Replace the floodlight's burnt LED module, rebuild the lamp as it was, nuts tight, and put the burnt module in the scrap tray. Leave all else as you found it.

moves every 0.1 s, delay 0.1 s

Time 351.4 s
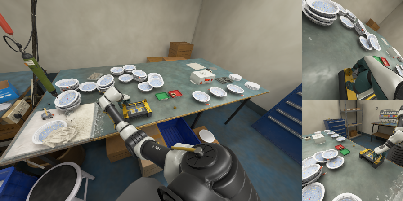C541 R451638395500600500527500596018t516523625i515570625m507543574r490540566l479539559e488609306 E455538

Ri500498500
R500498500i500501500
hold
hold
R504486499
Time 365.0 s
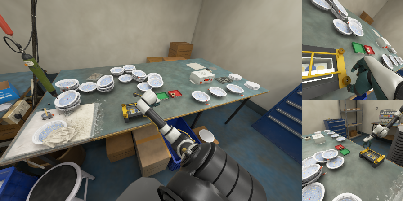C541 R501639390500600500534500594027t509515625i515570625m506543574r490540566l479539559e538622307 E455538

R477498482t512514500
R509500474t504506499
R532498480t501501500
R534497500t499499500
R518498518
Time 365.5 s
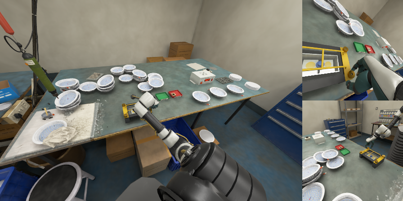C541 R507639384500600501534499594018t516524624i515571625m506543574r490540566l479539559e547623303 E455538

R489498525
R467498518
R464498498t507506500
R477498482t512514500
R509500474t504506500
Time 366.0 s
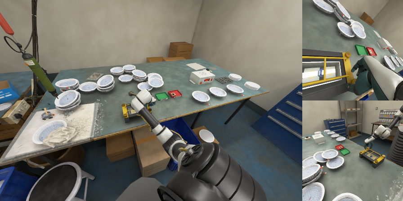C541 R499639387500600500534500594019t515523624i515570625m506543574r490540566l479539559e534624304 E455538

R532498480t500501500
R534497500
R519498518
R489498525
R467498518
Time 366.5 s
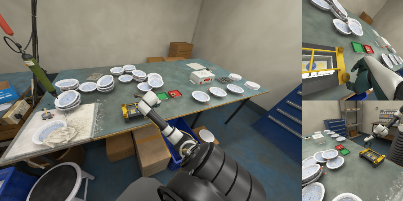C541 R505640389500600499534501594027t506515624i515570625m506543574r490540566l479539559e544622306 E455538

R463498498t506506500
R477498482t512514500
R509500474t504506499
R532498480t500501500
R534497500
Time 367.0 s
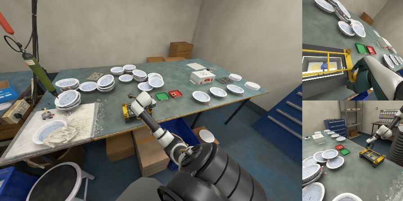C541 R504639383500600501534499594018t517525624i515574626m506543574r490540566l479539559e543625302 E455538

R519498518
R489498526
R467498518
R463498498
R478498482t513514500
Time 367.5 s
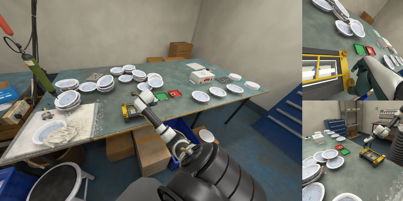C541 R499639389500600500534500594020t514522625i515570625m506543574r490540566l479539559e535623306 E455538

R509500474t504506499
R532498480t501501500
R534497500t499499500
R519498518
R489498525t499499500
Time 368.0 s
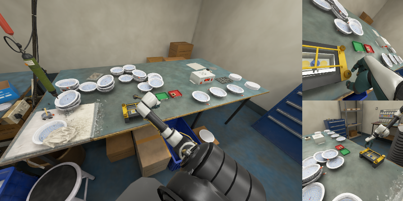C541 R508639386500600500534500594018t515524624i515571625m506543574r490540566l479539559e547622305 E455538

R467498520
R468497512
R483497507t513514500
Rt504507499
Rt501502500
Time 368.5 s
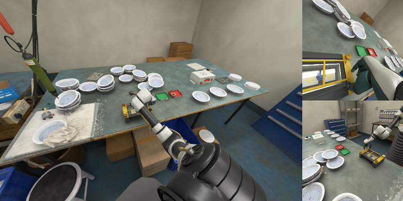C541 R500639392500600500534500594017t517525624i515570625m506543574r490540566l479539559e534622307 E455538

Rt499499500
R499498498
R498499496t499499500
R494498485
R494498474
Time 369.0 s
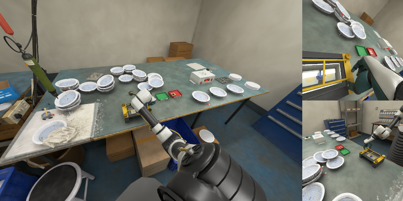C541 R499639388500600500534500594018t515524624i515570625m506543574r490540566l479539559e533623306 E455538

R511498472
R531498480
R533498502
R520499519
R491498525i500498500
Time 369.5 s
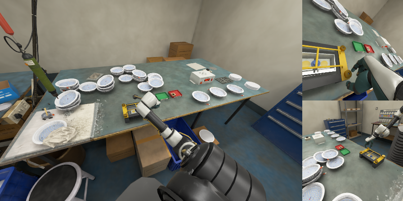C541 R508639388500600500534500594022t513520625i515571625m506543574r490540566l479539559e547622305 E455538

R468498517
R463498498t506507500
R477498482t512514500
R509500474t504506499
R532498480t501501500
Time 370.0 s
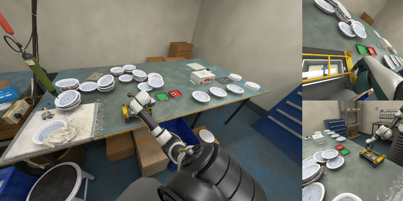C541 R502639383500600501534499594017t517525624i515571625m506543574r490540566l479539559e537625302 E455538

R534497500t499499500
R519498518
R489498526t499499500
R467498518
R463498499t506506500
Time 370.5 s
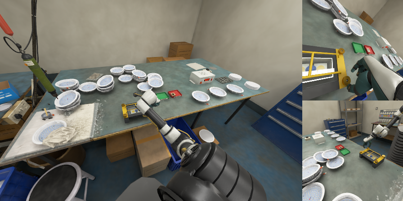C541 R501639391500600500534500594027t510515625i515570625m506543574r490540566l479539559e538622307 E455538

R478498484t512514500
R509500476t504506500
R533498481t501501500
R533497498t499499500
R517498514
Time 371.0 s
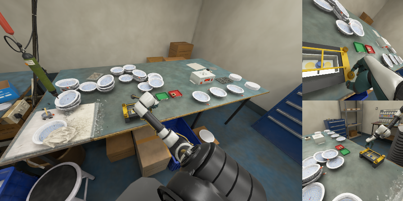C541 R508639385500600501534499594018t516524624i515570625m506543574r490540566l479539559e547623303 E455538

R487498522
R467498517
R465498498t505506500
R480498482t509512499
R502499479t502504500
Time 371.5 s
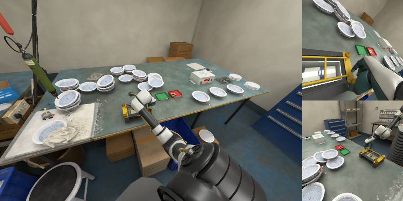C541 R499639385500600500534500594017t516524624i515570625m506543574r490540566l479539559e534625303 E455538

R516497487
R521498491t499499500
R518499492
R516499505
R511498520i500496500
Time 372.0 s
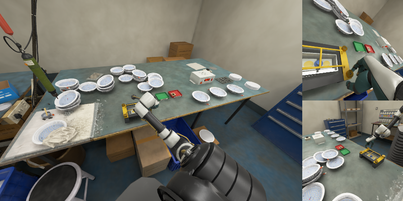C541 R506640383500600500534500594018t515524624i515571625m506543574r490540566l479539559e546623303 E455538

R499497521
R486498511i499500500
R479498508t503508500
R479498508t508511500
R482498495t508514499
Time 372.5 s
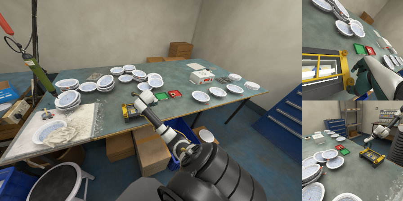C541 R501639391500600500534500594020t515521625i515570625m506543574r490540566l479539559e537623307 E455538

R487499478t505513499
R500498476t501502500
R513497487t499497500
R520498492t498496500
R519499493499500500500t498497500i500499500
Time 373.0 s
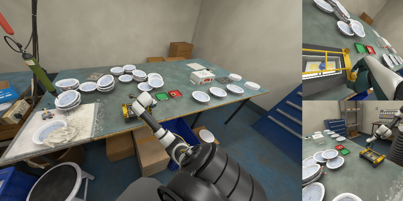C541 R504639383500600501534499594018t516525624i514573626m506543574r490540566l479539559e541625302 E455538

R516499505
R512498521i501496499
R499498521i501499500
R486498511
R479498508t504509499i499500500
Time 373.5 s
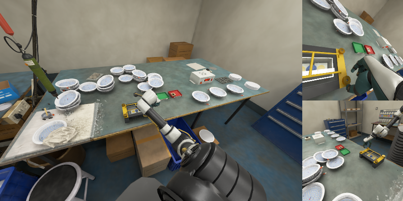C541 R506640389500600499534501594026t507515624i516570626m506543574r490540566l479539559e542622307 E455538

R478497508t510511500i499500500
R480498494t512515500
R485498478t509516499
R500499476t501503500
R513497486t498497500
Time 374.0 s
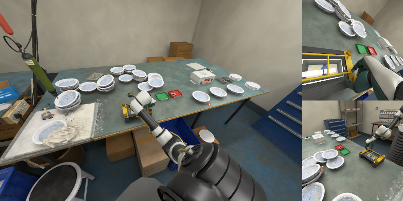C541 R499639384500600500534500594013t518528624i515570626m506543574r490540566l479539559e535625302 E455538

R520498491
R517498492t498497500
R507497501i500496499
R495495512i500495499
R492495513i500496499
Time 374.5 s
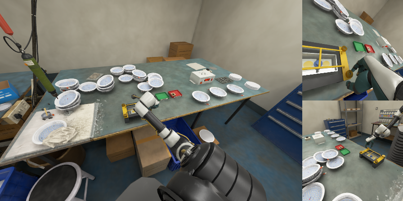C541 R503638386500600500534500594018t515524624i515570625m506543574r490540566l479539559e541624304 E455538

R495497506i500499500
hold
hold
hold
R500486502
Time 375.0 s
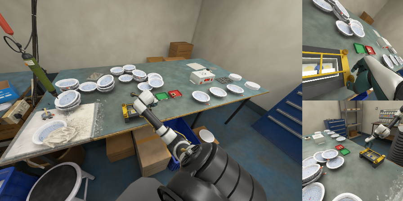C541 R503638387500600499534500594018t515524624i515570625m506543574r490540566l479539559e540623305 E455538

R498475507
R496473515501499500500
R495482519500496500500
R496489517500490500500
R497493511500483500500
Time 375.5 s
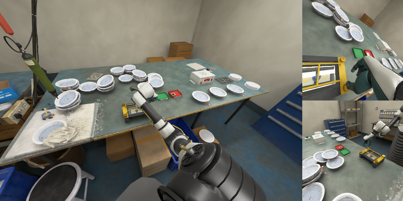C541 R502629394500600499525500597018t515524624i515570625m506543574r490540566l479539559e537618312 E455538

R498496507501480500500
R498497506501480500500
R498498507500480500500
R497498508500480501500
R498498508500480501500
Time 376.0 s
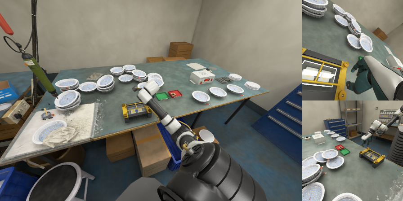C541 R500629398500600500493500600018t515524624i515570625m506543574r490540566l479539559e547614315 E455538

R498499508501480500500
R498499509501480500500
R497499509500480500500
R497498510500480501500
R497499510500480501500
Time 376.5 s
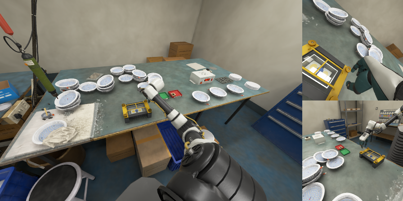C541 R499630404500600500456500590018t515524624i515570625m506543574r490540566l479539559e552608319 E455538

R498499510501480500500
R497499510501481500500
R497500511501480500500
R497500512500480500500
R497501511500481500500
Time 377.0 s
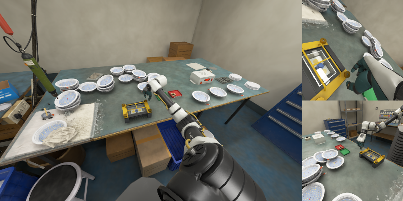C541 R498630409500600500430500572018t515524624i515570625m506543574r490540566l479539559e550603324 E455538

R497500511500482500500
R497500509501484500500
R497500508501486500500
R499500504500491500500
R500498502500495500500
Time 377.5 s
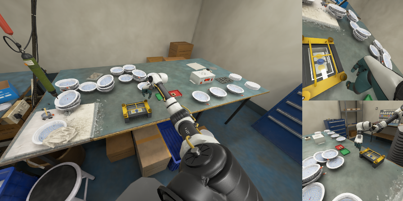C541 R497632415500600500414500551018t515524624i515570625m506543574r490540566l479539559e541599329 E455538

R500498499
hold
hold
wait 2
R497504491
R494510485
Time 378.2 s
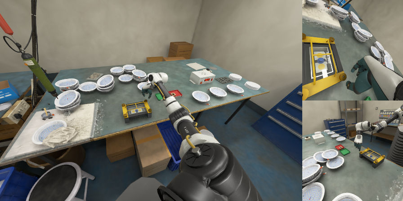C541 R497632415500600500413500550018t515524624i515570625m506543574r490540566l479539559e541599329 E455538

R495516487
R498517492
R500513487
R503504481
R511498499
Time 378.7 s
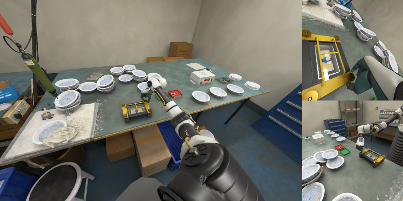C541 R495639407500600500413500550018t515524624i515570625m506543574r490540566l479539559e547604324 E455538

R517497523
R505498530
R488499518
R475498492
R477496470
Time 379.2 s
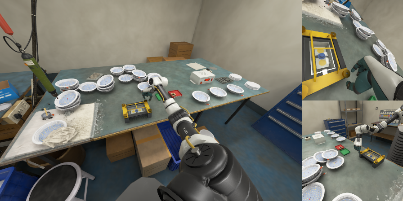C541 R494640414500600500414500550020t512522624i515570625m506543574r490540566l479539559e538601328 E455538

R494497466
R511497477t507507500
R524498506t502502500
R523499527t500501500
R503498531t499500500
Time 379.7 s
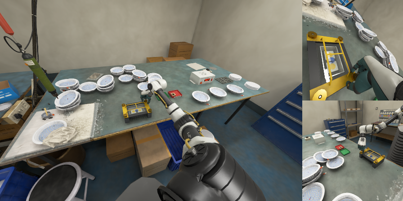C541 R497639410500600501413499550019t516524625i516574626m506543574r490540566l479539559e545602327 E455538

R485499518
R479497499
R487496485
R489497479
R488498478t508503500
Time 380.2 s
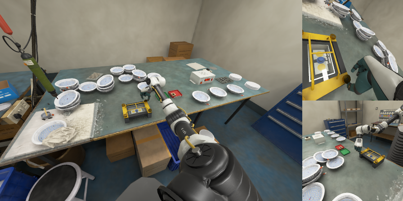C541 R493639413501600501413500550022t509520625i515570625m506543574r490540566l479539559e539602326 E455538

R501498479t509507499
R517498482t506508499
R522498496t501502500
R514498510t499499500
R510498516t498499500
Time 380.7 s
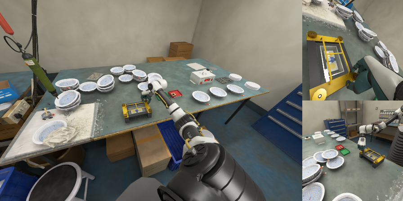C541 R496639408499600500413499550017t517525624i516571626m506543574r490540566l479539559e547603325 E455538

R512498518500500500500t498499500
R499499518
R483498515i499494499
R477497500i500498500
R485497486
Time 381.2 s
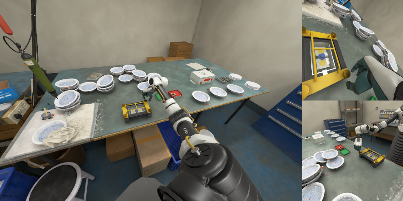C541 R494639415499600500413500550019t513522624i515569625m506543574r490540566l479539559e537600328 E455538

R489498479i500501500
R489498479t507504500
R501498480t508507500
R518498482t505508499
R522498495t501502500
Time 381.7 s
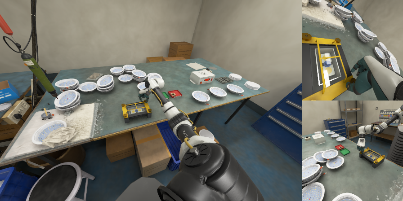C541 R493639408500600500413500550018t516524624i515570625m506543574r490540566l479539559e547604324 E455538

R515498509500500500500t498499500
R510498516i500499500
R512498516
R501496506i500493499
R487494497i500492499
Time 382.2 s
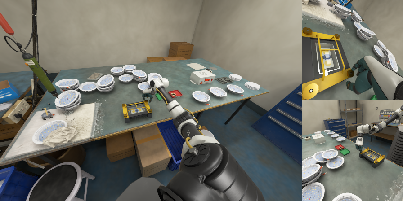C541 R499639412500600500413500550019t515524624i515573626m506543574r490540566l479539559e546601326 E455538

R484495493
R492496496i500495500
Ri500500501
Ri500502500
hold
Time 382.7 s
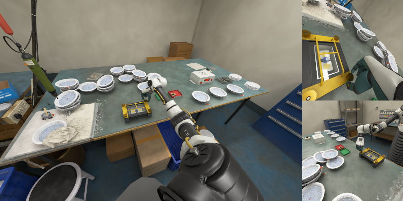C541 R495638411500600500413500550017t515524624i515569625m506543574r490540566l479539559e543602326 E455538

R500491498
R500480497
R502474493500501500500
R505478488500504500500
R506487486500508500500
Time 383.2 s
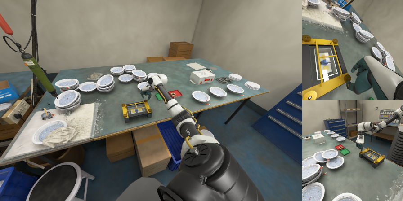C541 R496630408500600500415500553018t515524624i515570625m506543574r490540566l479539559e547601326 E455538

R504493488500514500500
R503496490500518500500
R503497491500520500500
R504498490500520500500
R504498489500520500500
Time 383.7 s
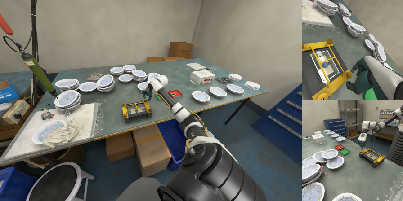C541 R498629404500600500436500577018t515524624i515570625m506543574r490540566l479539559e555604321 E455538

R505499487500520500500
R505500486500520500500
R505500485500520500500
R505500485500520500500
R506500485499520500500
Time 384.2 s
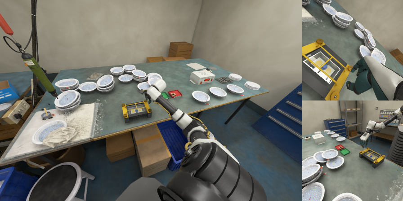C541 R501630397500600501467499594018t515524624i515570625m506543574r490540566l479539559e558608316 E455538

R506500485499521500500
R505500485500520500500
R505500485500520500500
R505500485500520500500
R505500486500520499500
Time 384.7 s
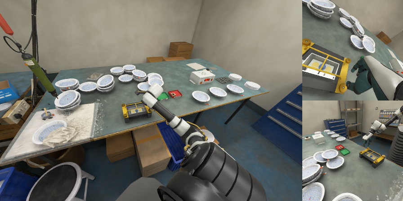C541 R503631391499600500498500600018t515524624i515570625m506543574r490540566l479539559e555614311 E455538

R505501485500520499500
R505500485500520500500
R505500486500519500500
R505499489499516500500
R503499491499511499500
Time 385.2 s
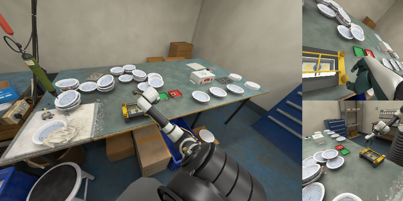C541 R506632384499600500533500594018t515524624i515570625m506543574r490540566l479539559e547620307 E455538

R502499495500507499500
hold
R500499498500501500500
R500498498
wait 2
R500498499
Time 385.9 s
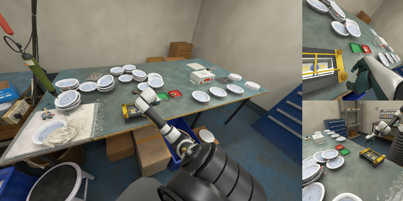C541 R507632383500600500537500593018t515524624i515570625m506543574r490540566l479539559e544621306 E455538

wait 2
R495504502
R490510506
R491516505
R494517501
R489512494
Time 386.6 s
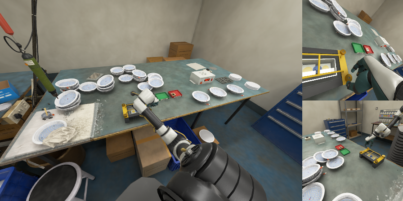C541 R503639385500600500537500593018t515524624i515570625m506543574r490540566l479539559e540624304 E455538

R483503491
R493498491
R509498493
R520498492
R522499490i499496500
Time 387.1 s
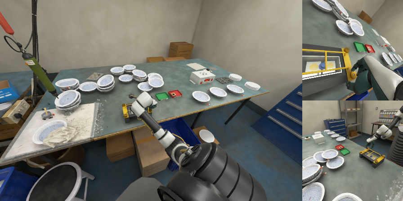C541 R504639382500600501537500593021t515524624i516576626m506543574r490540566l479539559e541625302 E455538

R520499503i499493499
R513498519i500493499
R499497521i500498500
R486498511i500500501
R479498507t502502500i500501500
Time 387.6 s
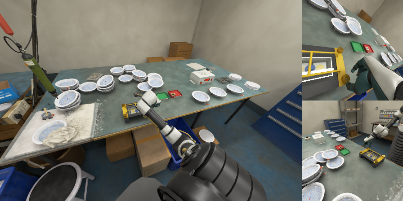C541 R506639388500600499537500593021t507520624i515570626m506543574r490540566l479539559e543622306 E455538

R479498507t508504500
R480498495t512507500
R486499479t508510499
R500499478t502503500
R513497486t499500500
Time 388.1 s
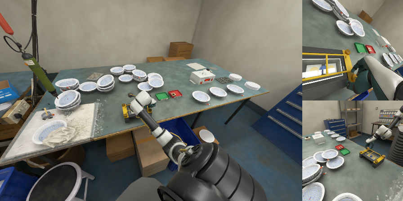C541 R500639383500600500537500593016t518526624i515570625m506543574r490540566l479539559e535626302 E455538

R520497491t498498500
R521499490t498498500i499497500
R518499504i499493499
R513498520i500493499
R499498521i500498500
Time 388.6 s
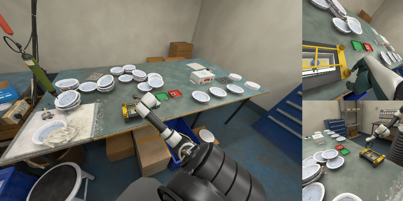C541 R509639387500600500537500593018t515523624i515569625m506543574r490540566l479539559e547622305 E455538

R486498512
R479498508t501503500i500501500
R481497508t506506500
R492496498t509510500
R503495485t507512499
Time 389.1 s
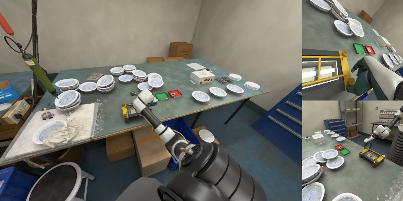C541 R503639388500600500537500593019t516523625i515570625m506543574r490540566l479539559e537623306 E455538

R507496484t504508499
R504496491t501505499
Rt498499500
Rt497497500
Rt497496500
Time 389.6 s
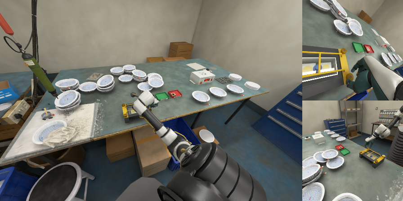C541 R504638385500600500537500593016t516526624i515570625m506543574r490540566l479539559e540624304 E455538

hold
R500497499
R499490499
R498483500500499500500t500493500i500507500
R497483500500494500500t500481500i500519500
R498488500500489500500t500480500i500519500
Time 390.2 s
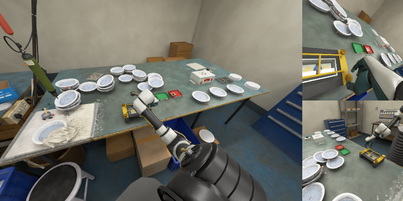C541 R503634386500600500535500594028t515517624i515577625m506543574r490540566l479539559e540622306 E455538

R498491500500485500500i500513500
R498491500500483500500
R497490500500481500500
R496489500500481500500
R497489500500480500500
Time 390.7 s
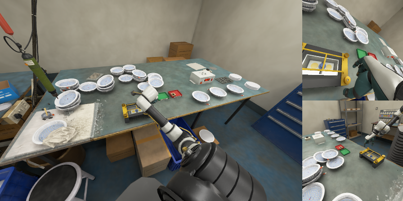C541 R502630386500600500509500600049t516503624i515590625m506543574r490540566l479539559e550618309 E455538

R496489501500481500500
R497489501500481500500
R496488501500481501500
R496488500500481501500
R496488500500481501500
